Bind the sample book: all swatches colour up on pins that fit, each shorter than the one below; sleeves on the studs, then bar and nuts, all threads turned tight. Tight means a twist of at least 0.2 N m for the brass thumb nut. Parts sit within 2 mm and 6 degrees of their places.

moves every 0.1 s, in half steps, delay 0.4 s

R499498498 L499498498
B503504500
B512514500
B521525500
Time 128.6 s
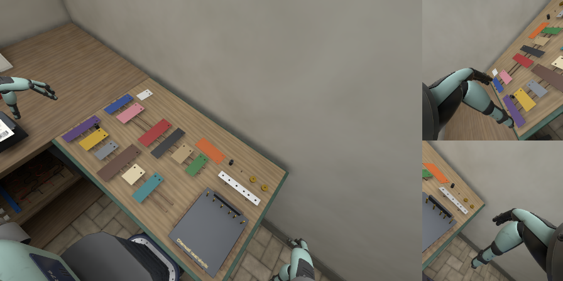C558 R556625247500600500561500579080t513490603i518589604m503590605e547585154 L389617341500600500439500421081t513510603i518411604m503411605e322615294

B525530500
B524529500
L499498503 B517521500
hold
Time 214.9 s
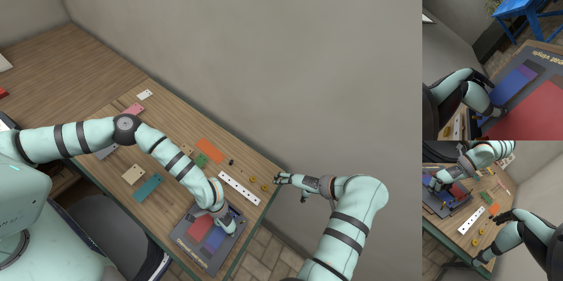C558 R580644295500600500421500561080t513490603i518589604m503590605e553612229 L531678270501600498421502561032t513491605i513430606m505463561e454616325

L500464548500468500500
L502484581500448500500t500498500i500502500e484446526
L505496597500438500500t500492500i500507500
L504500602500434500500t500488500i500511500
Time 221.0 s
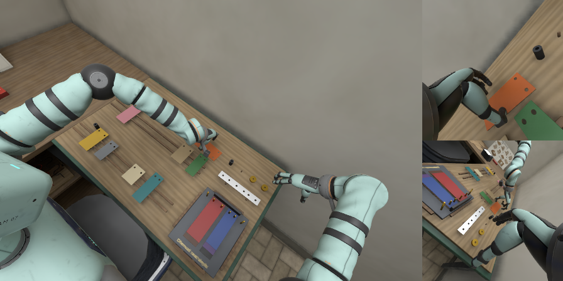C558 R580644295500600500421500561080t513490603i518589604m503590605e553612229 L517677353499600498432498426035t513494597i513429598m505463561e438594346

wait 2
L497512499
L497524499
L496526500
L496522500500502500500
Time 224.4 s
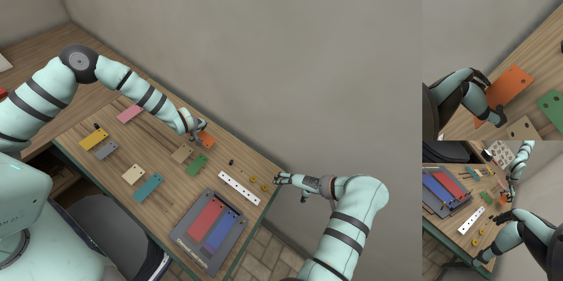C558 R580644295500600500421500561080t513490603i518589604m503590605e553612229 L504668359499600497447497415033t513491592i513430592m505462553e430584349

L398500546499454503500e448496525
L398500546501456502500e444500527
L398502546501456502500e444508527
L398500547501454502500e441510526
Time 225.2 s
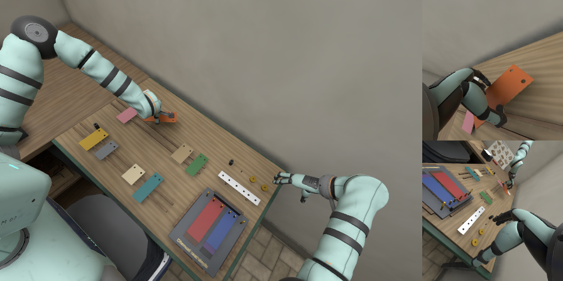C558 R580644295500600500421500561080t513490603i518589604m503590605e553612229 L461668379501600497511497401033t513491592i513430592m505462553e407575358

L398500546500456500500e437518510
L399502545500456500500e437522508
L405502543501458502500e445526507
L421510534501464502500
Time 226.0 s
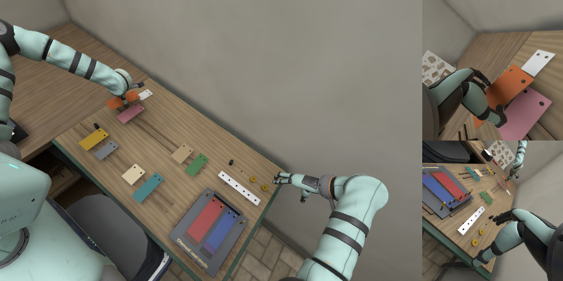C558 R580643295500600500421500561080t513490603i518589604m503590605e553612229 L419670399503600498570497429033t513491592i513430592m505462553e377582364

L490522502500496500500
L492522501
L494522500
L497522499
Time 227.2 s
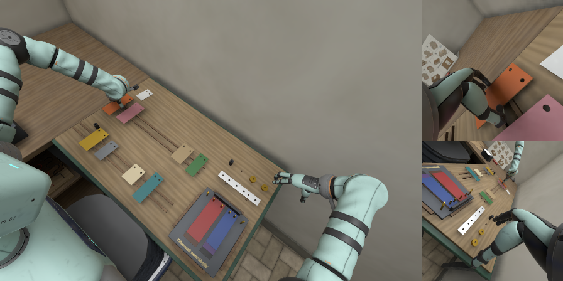C558 R580644295500600500421500561080t513490603i518589604m503590605e553612229 L410683403502600498579497439033t513491592i513430592m505462553e375590367

Lt500502502m500500506
Lm500500504
hold
L497496499m500500502
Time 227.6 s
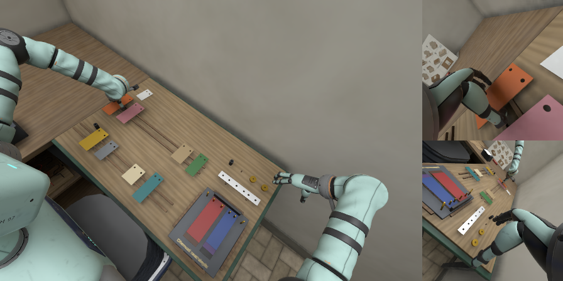C558 R580644295500600500421500561080t513490603i518589604m503590605e553612229 L410683403502600498579497439042t513497599i513423600m505463557e375591367

L497494499
L497490499e498504501
L499488498e498504501
L499480498
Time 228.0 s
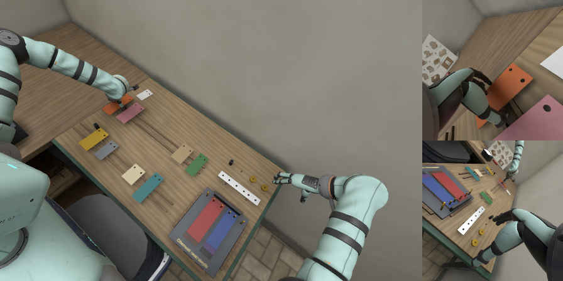C558 R580644295500600500421500561080t513490603i518589604m503590605e553612229 L410683403502600498579497439043t513498600i512422601m505464561e375591367

L497468499
L497464499
L499466498
L499478498
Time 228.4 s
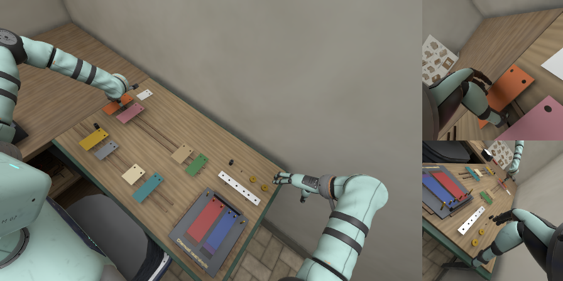C558 R580644295500600500421500561080t513490603i518589604m503590605e553612229 L410681403502600498579497439043t513499600i512422601m505464562e374591367

L497490499
hold
hold
hold
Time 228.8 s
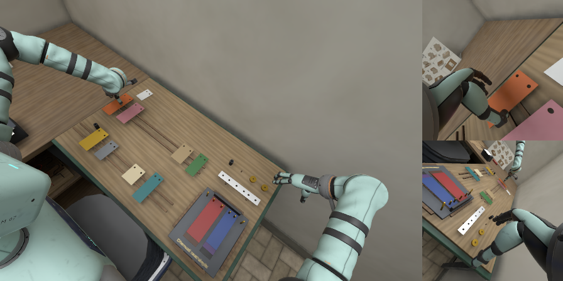C558 R580644295500600500421500561080t513490603i518589604m503590605e553612229 L410674403502600498579497439043t513499600i512422601m505464562e371587365

hold
L499498498
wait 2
L499496498
Lt500502501i500498501
L499498498t500505503i500495503
Lt502509504i500494504
Lt500510502i500492502
Lt500506501i500494500
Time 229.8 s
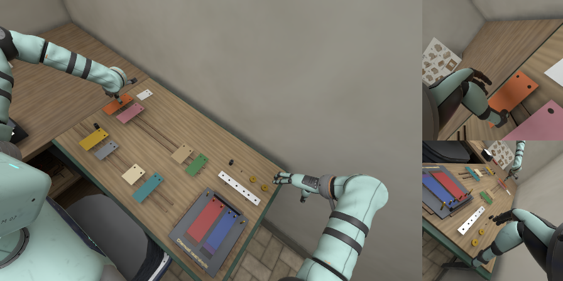C558 R580644295500600500421500561080t513490603i518589604m503590605e553612229 L410674403502600498579497439043t513499600i512422601m505464562e371587365

Lt499504500
hold
Li501499500
hold
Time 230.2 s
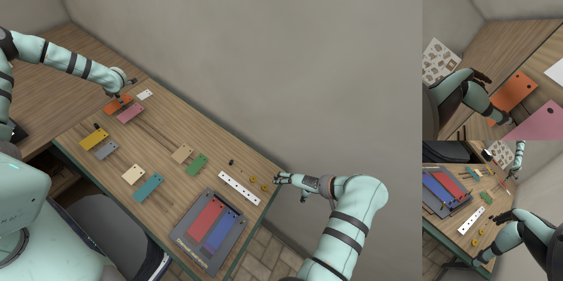C558 R580644295500600500421500561080t513490603i518589604m503590605e553612229 L410674403502600498579497439059t514509603i512413604m505464562e371587365

hold
Le497512503
Le481530506
Le477542507
Le479540506
Re499504507 Le483540505
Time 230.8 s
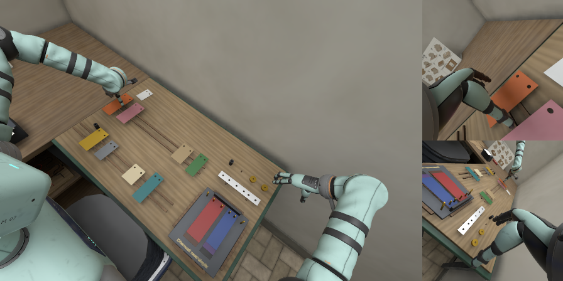C558 R580644295500600500421500561080t513490603i518589604m503590605e553612229 L410674403502600498579497439062t513511603i513410604m505464562e371587365

Le484536502
hold
hold
hold
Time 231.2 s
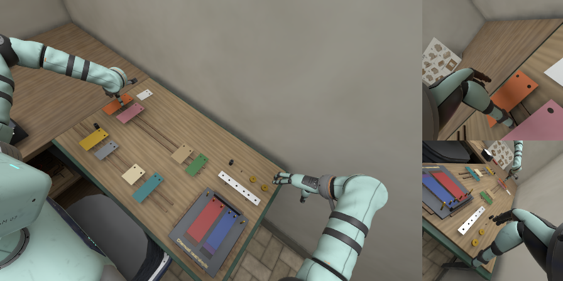C558 R580644295500600500421500561080t513490603i518589604m503590605e553612229 L410674403502600498579497439061t513511603i513411604m505464562e366594366

hold
L499486498502510499500t499495502i499508502
L499476498502522499500t499493502i499510502
L497478499500530500500t500494501
L497484499500534500500t500494500i500505500
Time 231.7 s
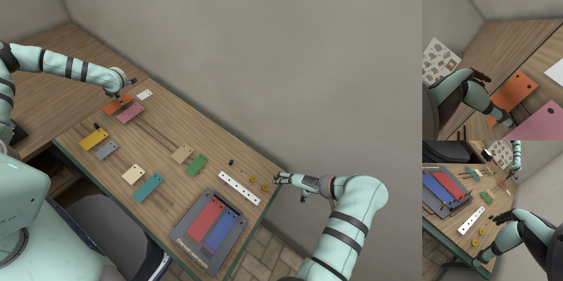C558 R580644295500600500421500561080t513490603i518589604m503590605e553612229 L410674403502600498579497439061t513511603i513411604m505464562e364598366

L497488499500534500500
L499492498500538500500t500496500
L500492500500554500500t500497500i500504500
L497492499500574500500t500498500i500501500
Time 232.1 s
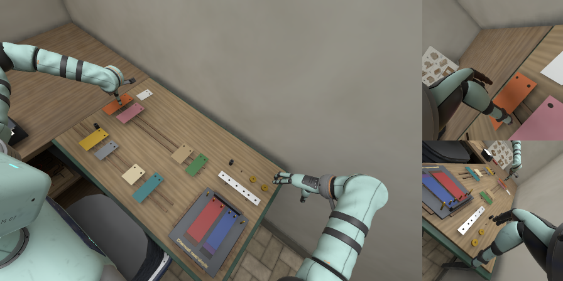C558 R580644295500600500421500561080t513490603i518589604m503590605e553612229 L411671403502600498569498428051t512505605i512419606m505464562e360597365

L497494499502586499500
L499496498501592497500i500498500
L499496498499594498500
L497496499501594497500
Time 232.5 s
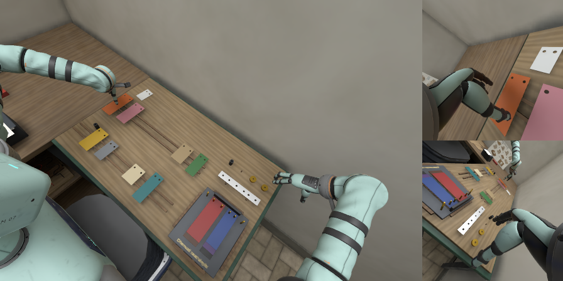C558 R580644295500600500421500561080t513490603i518589604m503590605e553612229 L411669403500600498542498409045t513500605i512422605m505464562e353597362

L497500499501588497500
L497500499499584498500
L497500499499580498500
L498500501500576496500
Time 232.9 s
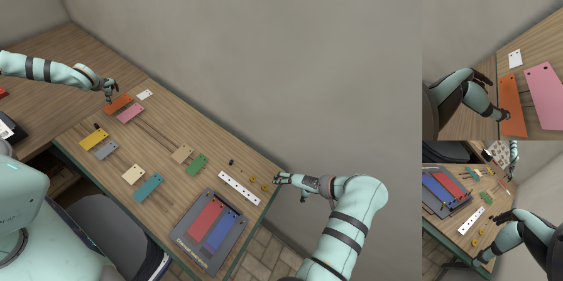C558 R580643295500600500421500561080t513490603i518589604m503590605e553612229 L411669403499600498476498403044t513499604i512422605m505464562e341596355

L499500503499576496500
L501502502499584498500
L502502499500590496500e534526531
L501502497500588496500
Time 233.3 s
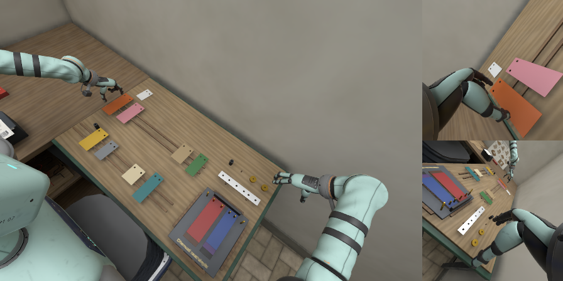C558 R580644295500600500421500561080t513490603i518589604m503590605e553612229 L410669403498600499422498438044t513499604i512422605m505464562e337595351

L501502497499578498500
L499504498500558500500
L499502498500542500500
L499502498498536501500e526534516
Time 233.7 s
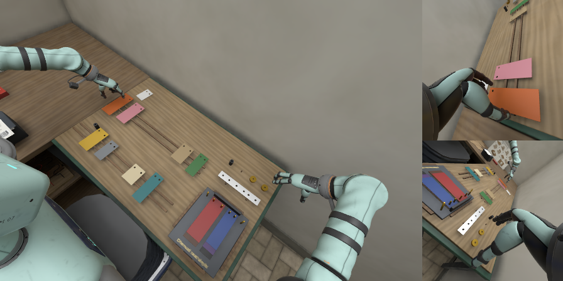C558 R580644295500600500421500561080t513490603i518589604m503590605e553612229 L410670404500600500400500495044t513499604i512422605m505464562e341599355

L499504498500532500500
L497512499500528500500e522536513
L499512498501522502500e519532510
L499506498501512502500
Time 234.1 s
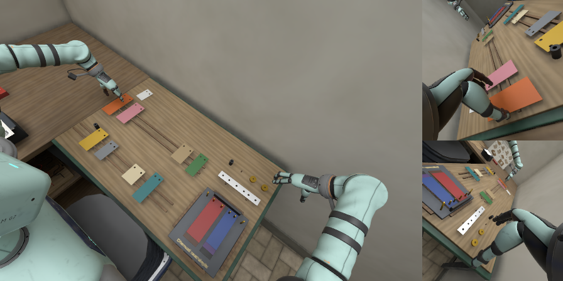C558 R580644295500600500421500561080t513490603i518589604m503590605e553612229 L411671404501600500409501541044t513499604i512422605m505464562e348605361

hold
hold
hold
hold
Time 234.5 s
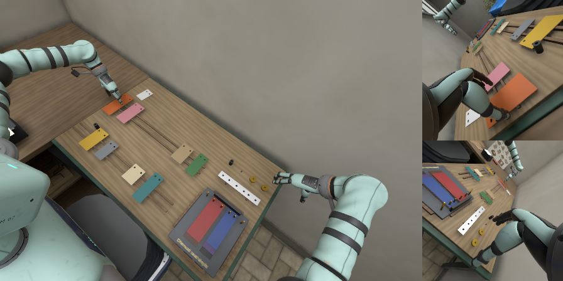C558 R580644295500600500421500561080t513490603i518589604m503590605e553612229 L410674404501600499420501560044t513499604i512422605m505464562e352612363

hold
L500508496
L501518493
L500520496
